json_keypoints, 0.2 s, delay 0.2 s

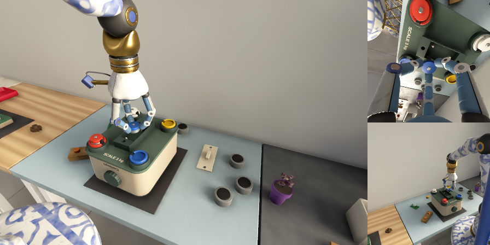R 418 40 204, 1 0 -100, 100 -1 1, 26, tips 0 -21 146, 19 11 146, -18 10 146. Base. Camera 133 -267 495, 72 39 -57, 51 -86 5
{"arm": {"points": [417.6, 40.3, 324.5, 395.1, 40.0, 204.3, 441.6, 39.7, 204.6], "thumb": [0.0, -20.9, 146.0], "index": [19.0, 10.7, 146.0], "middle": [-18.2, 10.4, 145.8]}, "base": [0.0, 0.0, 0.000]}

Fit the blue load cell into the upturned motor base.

{"arm": {"points": [381.3, 3.1, 324.9, 365.7, 7.7, 205.0, 395.9, -1.9, 204.9], "thumb": [0.0, -13.4, 142.9], "index": [9.1, 5.5, 141.9], "middle": [-9.2, 5.3, 141.8]}}
